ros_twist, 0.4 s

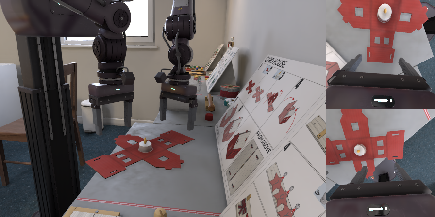R 388 -89 79, 0 0 -100, -20 -98 0, 80. L 475 96 58, -1 -7 -100, -98 20 0, 110. Base. Camera 838 -504 310, -54 79 -29, 82 57 1

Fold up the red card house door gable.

right_twist: {linear: {x: -0.086, y: 0.149, z: -0.053}, angular: {x: 0.00, y: -0.02, z: 0.02}}
right_gripper: {position: 0.080}
left_twist: {linear: {x: 0.017, y: 0.087, z: -0.008}, angular: {x: 0.12, y: -0.02, z: 0.01}}
left_gripper: {position: 0.110}
cmd_vel: {linear: {x: 0.000, y: 0.000}, angular: {z: 0.000}}
